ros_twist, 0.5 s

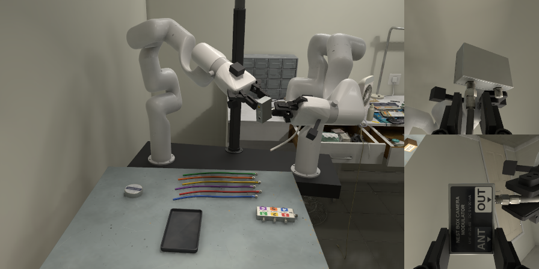R 430 101 371, 52 75 -41, -74 63 21, 44. L 396 178 330, 33 -94 11, 49 27 83, 20. Camera 1442 110 665, -91 -16 -38, -17 98 0

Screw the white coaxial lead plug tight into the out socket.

right_twist: {linear: {x: 0.000, y: 0.000, z: 0.000}, angular: {x: 0.00, y: 0.00, z: 0.00}}
right_gripper: {position: 0.034}
left_twist: {linear: {x: 0.005, y: -0.001, z: 0.012}, angular: {x: 0.40, y: -0.35, z: -0.11}}
left_gripper: {position: 0.001}
